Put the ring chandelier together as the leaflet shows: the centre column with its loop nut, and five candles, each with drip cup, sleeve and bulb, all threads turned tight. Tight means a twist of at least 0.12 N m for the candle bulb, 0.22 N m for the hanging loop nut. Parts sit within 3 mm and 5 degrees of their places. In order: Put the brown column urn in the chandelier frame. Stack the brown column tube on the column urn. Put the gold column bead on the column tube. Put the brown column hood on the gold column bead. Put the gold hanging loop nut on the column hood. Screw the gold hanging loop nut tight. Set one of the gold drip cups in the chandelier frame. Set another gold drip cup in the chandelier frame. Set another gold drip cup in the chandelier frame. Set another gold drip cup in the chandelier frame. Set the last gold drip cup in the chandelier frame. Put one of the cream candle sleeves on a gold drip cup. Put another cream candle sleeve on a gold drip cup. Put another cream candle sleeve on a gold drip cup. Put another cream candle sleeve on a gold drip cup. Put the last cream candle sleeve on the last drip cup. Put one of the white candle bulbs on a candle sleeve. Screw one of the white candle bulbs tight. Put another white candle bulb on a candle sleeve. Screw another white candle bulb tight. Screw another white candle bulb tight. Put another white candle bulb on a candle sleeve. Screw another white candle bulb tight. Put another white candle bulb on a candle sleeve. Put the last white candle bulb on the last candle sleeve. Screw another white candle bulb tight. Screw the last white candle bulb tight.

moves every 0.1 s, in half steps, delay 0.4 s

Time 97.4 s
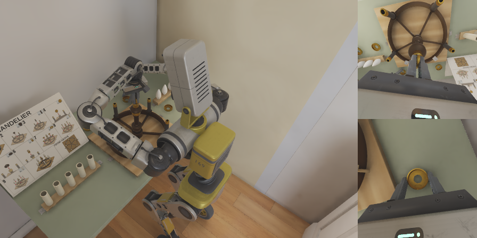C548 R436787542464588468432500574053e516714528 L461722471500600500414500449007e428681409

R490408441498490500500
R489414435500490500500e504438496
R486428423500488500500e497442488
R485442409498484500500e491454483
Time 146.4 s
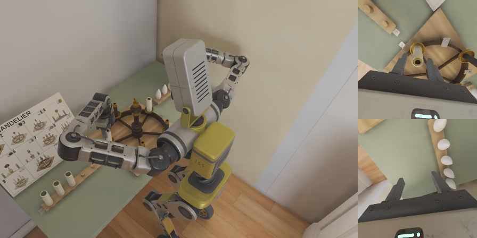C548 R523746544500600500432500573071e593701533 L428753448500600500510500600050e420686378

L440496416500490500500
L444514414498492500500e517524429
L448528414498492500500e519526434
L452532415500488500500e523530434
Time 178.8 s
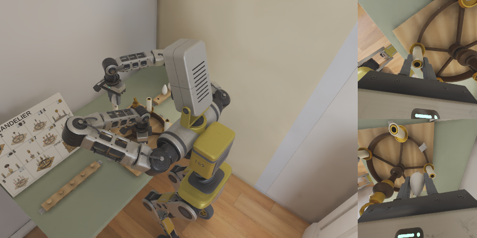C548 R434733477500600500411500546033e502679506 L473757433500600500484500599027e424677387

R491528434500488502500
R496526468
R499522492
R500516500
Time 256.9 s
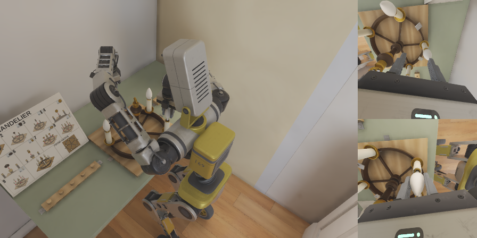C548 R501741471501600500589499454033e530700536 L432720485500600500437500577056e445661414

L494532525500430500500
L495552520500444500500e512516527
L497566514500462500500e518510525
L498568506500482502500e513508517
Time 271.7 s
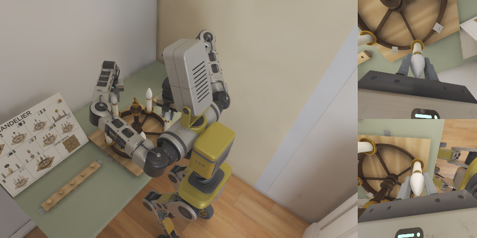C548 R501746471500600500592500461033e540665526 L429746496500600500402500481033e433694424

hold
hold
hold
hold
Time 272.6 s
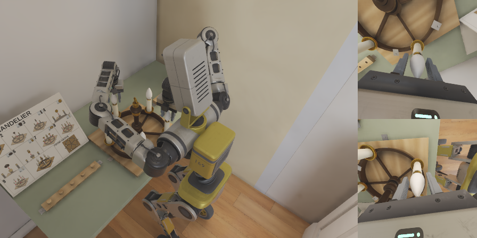C548 R501746471500600500590500457046e542658521 L429747496500600500401500485046e433694424

R500500500500390500500 L500500498500390500500
R500500500500392500500e493526515 L500500500500390500500e504488498
R500500500500392500500 L500500500500390500500
R500500500500390500500 L500500500502390500500
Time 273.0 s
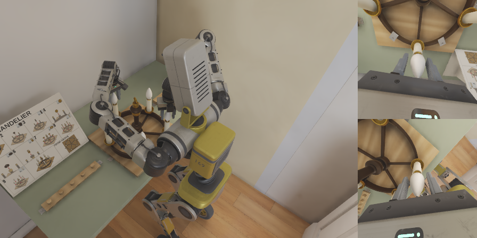C548 R501746471500600500595500531046e540664525 L429747496500600500438500421046e434693424

R500500500502390500500 L498500500502390500500
R500500500502390500500e493522509 L498500500500390498500
R500502500500390500500 L500500500500390498500
R500502500500392498500 L502500500500392500500
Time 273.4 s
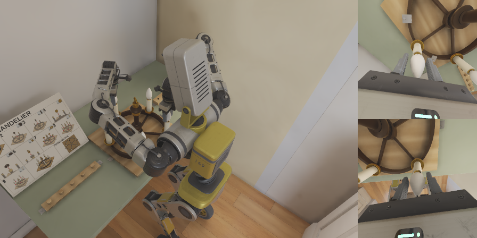C548 R501746471500600500541500591046e539671529 L429747496500600500518500402046e434690424

R500500500500392498500e494520506 L500500500500392500500e506484502
R498500500500390500500 L500500500500390500500
R500500500500390500500 L500500500500390500500
R500500500500390500500 L500500500500390500500
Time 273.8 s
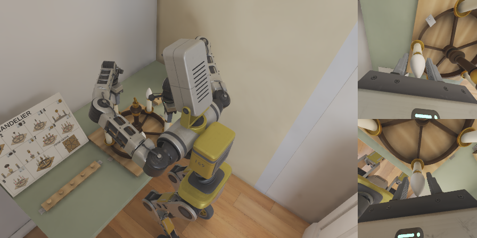C548 R501746471500600500459500591046e537677532 L429747496500600500585500447046e435689424

R500500500500390500500e496518506 L500500500500390500500
R500500500500392500500 L502500500500392500500
R500500500500392500500 L500500500500392500500
R500500500500390500500e496518504 L500500500500390500500
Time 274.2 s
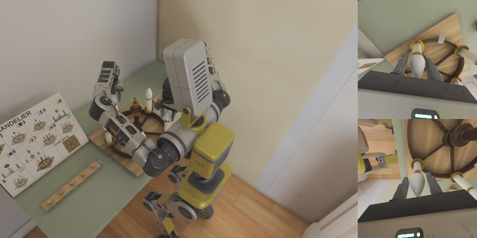C548 R501746471500600500405500531046e535682533 L429747496500600500596500528046e436686424

R500500500500390500500 L500500500500390498500
R500500500502390500500 L500500500500390498500
R500500500502390500500 L500500500500390500500
R500500500500390500500e494518502 L500500500498390500500e514484505
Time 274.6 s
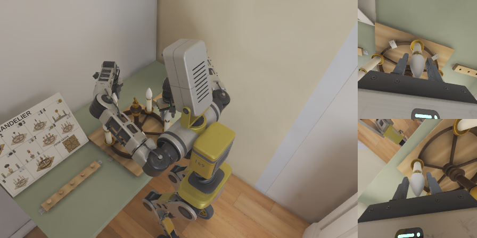C548 R501746471500600500413500450046e534687535 L429747496500600500544500590046e437684424

R500500500500390498500 L500500500498392500500
R500500500502392500500 L500500500500392500500
R500502500500392500500e494516498 L500500500500390500500
R500502500500408500500 L500500500500406500500
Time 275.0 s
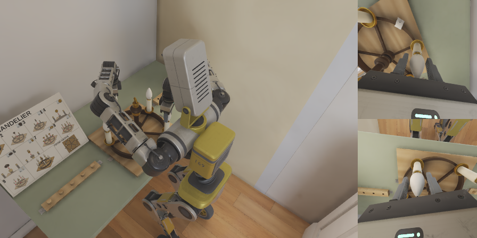C548 R501746471500600500479500402046e533692536 L429747496500600500462500593046e438682425

R500500500500434500500 L500500500500434500500
R500500500502448500500 L500500500500450500500
R500500500500454500500 L500500500500454500500e517484507
R500500500500458500500e494524500 L502500500500458498500e543466517
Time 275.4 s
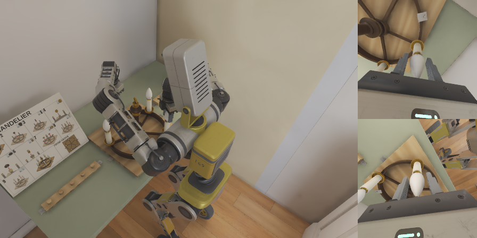C548 R501746471500600500557500418046e532696536 L429747496500600500407500536046e441678426

R500500500500472500500 L500500500500472500500e543470517
R500500500500488500500e494518498
L498500500500498500500
L500500500
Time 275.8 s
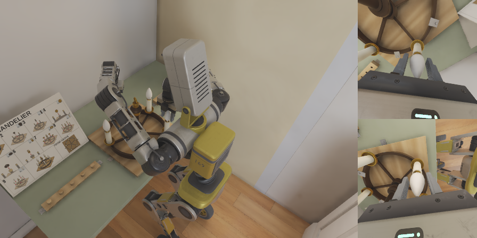C548 R501746471500600500584500446046e531698536 L429747496500600500400500496046e444676427

R500500500500502500460 L502500500500500500460
R500500500500502500460 L500500500500500500460
R500500500500500500490 L500500500500500500460
R500500500500500500490
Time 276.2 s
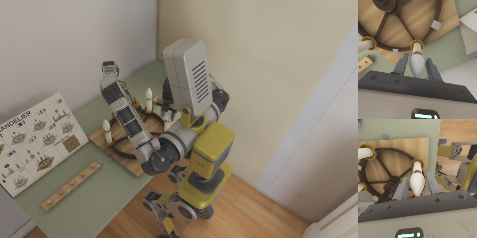C548 R501746471500600500589500455046e530702536 L429747496500600500401500487046e449672429

R500500500500502500490 L500500500500504500500
R500500500500536500500 L500500500500538500500e479512491
R500500500500580500500 L500500500500580500500e465524485
R500500500500602500500 L500500500500602500500e463530485
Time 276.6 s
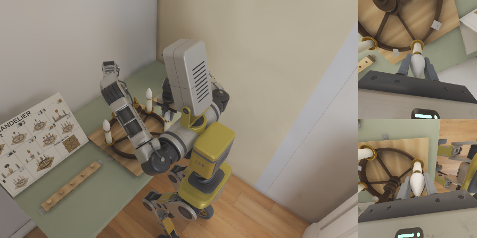C548 R501746471500600500589500454033e530702536 L429747496500600500401500487033e449672429

R500500500500608500500 L500500500500606500500
R500500500500608500500 L500500500500606500500
R500500500500608500500e506478500 L500500500500608500500
R500500500500608500500 L500500500500608500500
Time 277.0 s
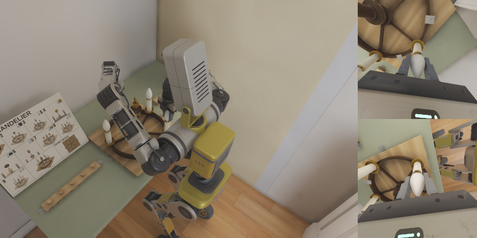C548 R501746471500600500564500423033e530701536 L429747496500600500404500528033e445675427

R500500500500608502500 L500500500500606500500
R500500500500608502500e506480498 L500500500500606500500
R500500500500608500500 L500500500500608500500
R500500500500608500500 L498500500500608500500
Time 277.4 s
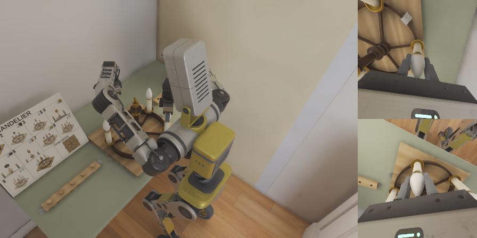C548 R501746471500600500487500401033e531697536 L429747496500600500455500589033e441679426

R500500500500608502500e508478499 L498500500500608500500
R500500500500608502500 L500500500500606500500
R500502500500608500500 L500500500500606500500
R500502500500606502500e506478496 L500500500500608500500
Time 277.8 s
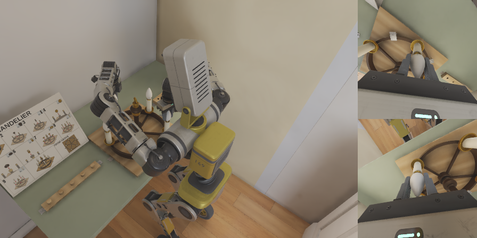C548 R501746471500600500418501442033e532693536 L429747496500600500534500594033e438682425

R500502500500606502500 L500500500500608500500
R500502500500608502500 L500500500500608500500
R500502500500608502500e508476493 L500500502500608500500
R500502500500608502500 L500500502500608500500
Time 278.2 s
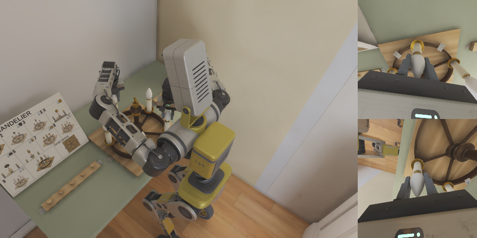C548 R501746471501600500402500520033e533689535 L429747496500600500592500539033e436685424

R500502500500608502500 L500500500500606500500
R500502500500608502500 L500500500500606500500
R500502500500608500500e505472490 L500500500500608500500e498504500
R500502500500606500500 L500500500500608500500
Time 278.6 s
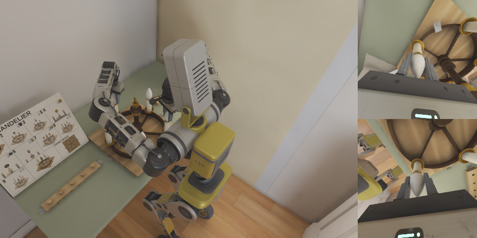C548 R501746471500600500448500586033e535684534 L429747496500600500591500459033e435688424

R500502500502606500500 L500500500500608500500
R500502500500608500500 L500500500500608500500
R500502500500608500500 L500500500500606500500
R500502500502608500500e503470486 L500500500500606500500
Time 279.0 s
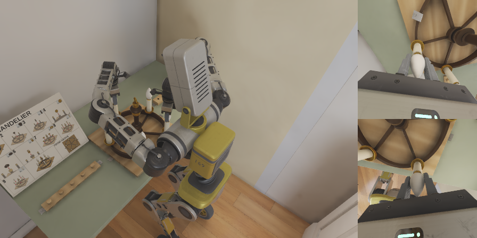C548 R501747471500600500528500596033e537679533 L429747496500600500533500406033e434690424

R500502500500608500500 L500500500500608500500
R500502500500608500500 L500500500500608500500
R500502500500606500500e505468482 L500500500500606500500
R502502498500582500500e510448467 L500500500500582500500
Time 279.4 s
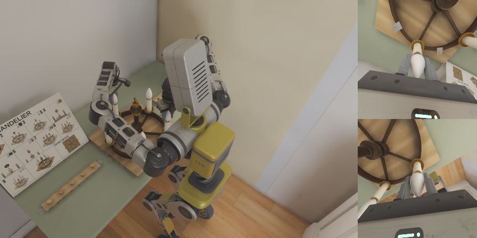C548 R501747471500600500589500545033e538674531 L429747496500600500454500411033e434692424

R502502498500552500500e516422443 L500500500500552500500
R500502500500526500500e514436449 L500500500500528500500
R500502500500510500500
hold
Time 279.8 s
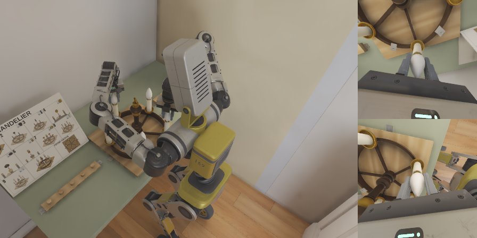C548 R501747471500600500595500469033e539667527 L429747496500600500404500470033e433694424

hold
R500502500500506500519 L500500500500504500519
hold
R500500500
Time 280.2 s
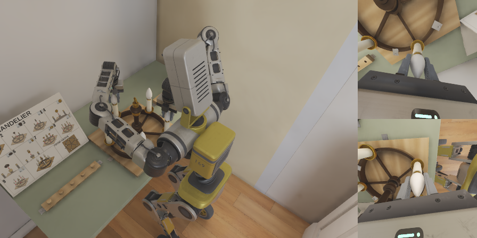C548 R501747471500600500589500454033e542656519 L429747496500600500401500486033e433694424

hold
R500490500500500500500 L500490498
R502464504 L500466496
R512456523 L501444482500494500500
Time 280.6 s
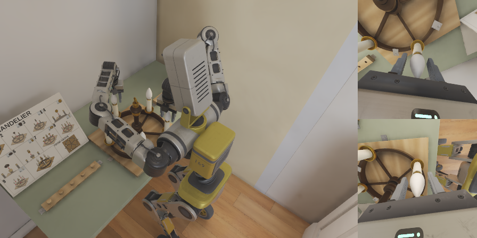C548 R501747471500600500588500453052e542656519 L429747496500600500401500487052e433694424

R528478558 L502438450500478500500
R542502587 L502440422500466500500e466454422
R547512597 L503442410500462500500
R549516597e610590546 L505448405500464500500
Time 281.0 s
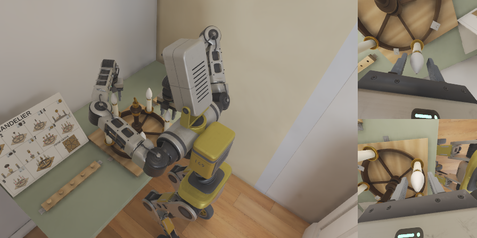C548 R502742472500600500588500452052e544656519 L429742495500600500401500487052e433692423

R549516597e605614540 L503454404498466498500
R549516597e598626525 L499466400498470498500
R547516595e588610504 L496484394498480498500
R542514583 L492502392498488498500
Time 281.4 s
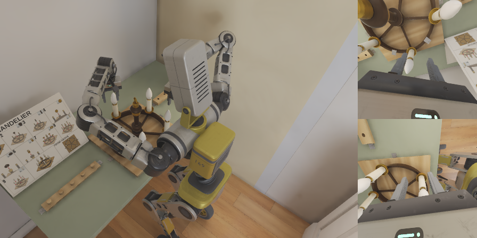C548 R511742490500600499588500452052e566666529 L430729478499600501407500463052e427683408

R531510562 L488518395
R519506539 L484530397500498500500
R507504518 L483540399500494500500
L481548403498490498500e509536405
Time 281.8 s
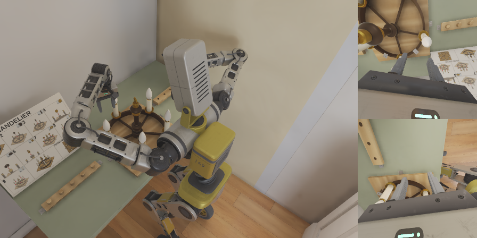C548 R521745511499600499588500452052e588691534 L429723456500600501415500447052e423679387

L479554409498486498500e517534406
L478556413498482500500
L478556417498480500500
L481550429500484500500
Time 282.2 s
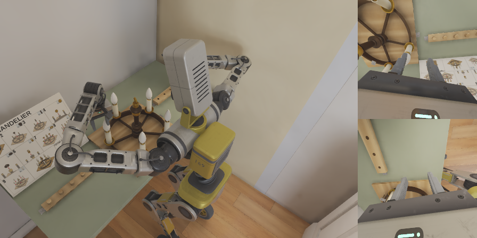C548 R525747518500600499588500453052e595700532 L426730433500600501418500443052e421686364

L486536449500488500500
L492522469498492500500
R500500502 L497510486
hold
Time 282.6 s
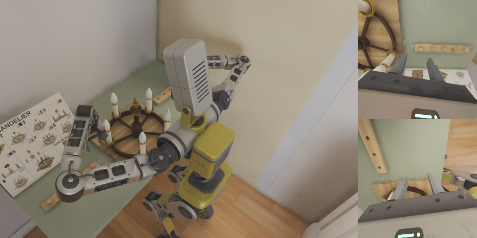C548 R525747518500600500588500453052e595700532 L421743415500600500426500432052e426695345

L500500500500500500500
hold
hold
hold
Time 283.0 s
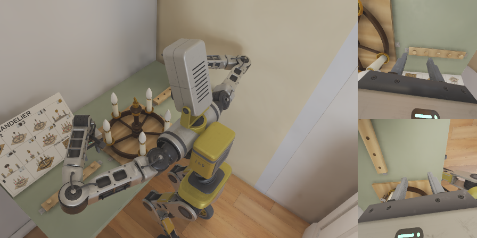C548 R525747518500600500588500453052e595700532 L420747409500600500429500429052e430699337

hold
hold
hold
hold
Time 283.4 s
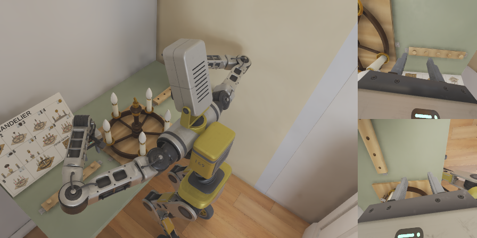C548 R525747518500600500588500453052e595700532 L420747409500600500430500429052e430699337

hold
hold
